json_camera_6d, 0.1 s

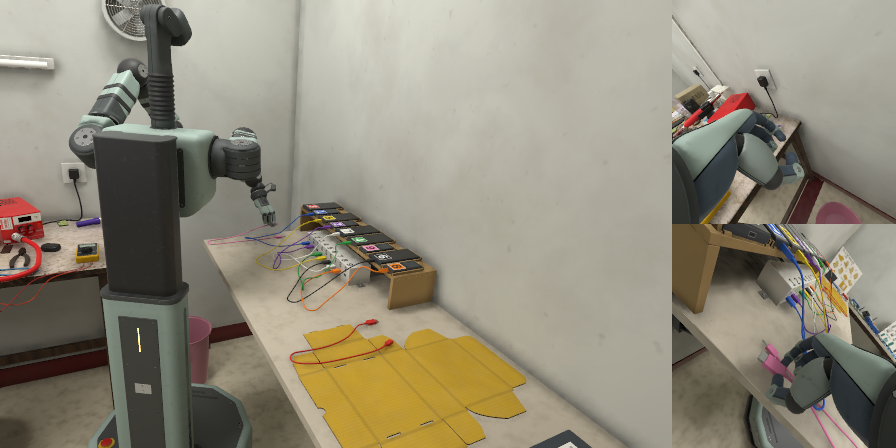R -262 10 1747, 3 92 39, 53 31 -79, 5, tips 15 26 90, 16 50 92, 6 38 53, -8 36 47. L -718 -204 1739, -3 65 76, 100 9 -3, 11, tips 15 -23 90, 15 -56 92, 5 -37 62, -9 -34 55. Base. Camera 647, 8 -94 -33
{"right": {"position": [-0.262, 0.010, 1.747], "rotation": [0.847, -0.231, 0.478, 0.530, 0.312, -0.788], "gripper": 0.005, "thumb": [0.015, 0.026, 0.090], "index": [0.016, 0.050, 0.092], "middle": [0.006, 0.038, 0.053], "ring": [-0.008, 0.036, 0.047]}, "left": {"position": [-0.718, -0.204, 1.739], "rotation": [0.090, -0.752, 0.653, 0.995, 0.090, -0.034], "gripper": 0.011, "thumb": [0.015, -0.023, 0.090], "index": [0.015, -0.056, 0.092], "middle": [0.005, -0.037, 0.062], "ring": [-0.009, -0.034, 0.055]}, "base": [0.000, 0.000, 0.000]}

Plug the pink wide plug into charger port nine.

{"right": {"position": [-0.270, -0.004, 1.736], "rotation": [0.760, -0.276, 0.588, 0.649, 0.290, -0.703], "gripper": 0.000, "thumb": [0.015, 0.036, 0.086], "index": [0.017, 0.040, 0.087], "middle": [0.006, 0.037, 0.053], "ring": [-0.008, 0.035, 0.048]}, "left": {"position": [-0.718, -0.204, 1.739], "rotation": [0.090, -0.751, 0.654, 0.995, 0.090, -0.034], "gripper": 0.011, "thumb": [0.015, -0.023, 0.090], "index": [0.015, -0.056, 0.092], "middle": [0.005, -0.037, 0.063], "ring": [-0.009, -0.034, 0.055]}, "base": [0.000, 0.000, 0.000]}
